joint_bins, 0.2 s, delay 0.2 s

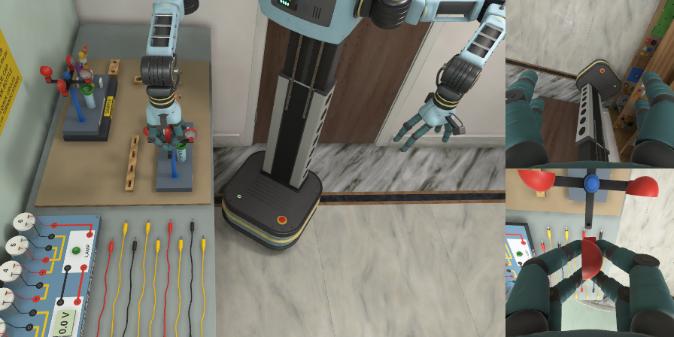R joints 86 10 -89 42 -91 82 83, 631 -96 289, 6 8 -100, -63 78 3, 8, tips 18 -12 130, 19 12 131, -19 4 131, -19 -7 130. L joints 74 124 -79 131 -85 82 -33, 252 471 323, 0 0 -100, 77 -64 0, 112, tips 19 66 131, 19 -66 131, -19 -66 131, -19 66 131. Torso joints 903. Base. Camera 1180 408 1139, -56 -26 -79, -51 85 8

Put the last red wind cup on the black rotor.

128 128 128 128 128 128 128 0 128 128 128 128 128 128 128 128 128 128 128 128 128 128 128 128 128 128 128 255 128 128 128 128 128 128 128 128 128 128 128 128 128 128 128 128
